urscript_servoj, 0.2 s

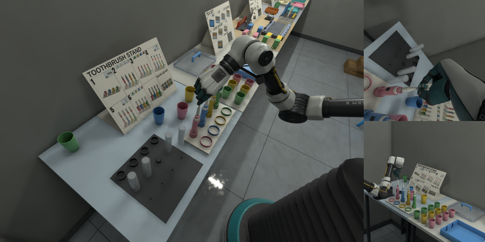R joints 40 31 100 53 -92 -47, 584 -333 226, 35 -14 -93, 56 82 9, 0, tips 15 35 124, 17 55 126, 6 45 63, -10 43 57, -22 42 51. Torso joints 341. Base. Camera 659 130 643, -2 -65 -76, -100 -6 8
servoj([0.6901, 0.5376, 1.7438, 0.9256, -1.5999, -0.8254])
rq_move(255)
set_thumb([0.015, 0.035, 0.124])
set_index([0.017, 0.055, 0.126])
set_middle([0.006, 0.045, 0.063])
set_ring([-0.010, 0.043, 0.057])
set_little([-0.022, 0.042, 0.051])
set_torso([0.341])
set_base([0.000, 0.000, 0.0000])

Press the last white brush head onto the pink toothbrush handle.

servoj([0.6768, 0.5376, 1.7381, 0.9255, -1.5832, -0.8336])
rq_move(254)
set_thumb([0.019, 0.062, 0.113])
set_index([0.022, 0.028, 0.112])
set_ring([-0.010, 0.044, 0.055])
set_little([-0.021, 0.042, 0.051])
set_base([0.000, 0.000, -0.0001])
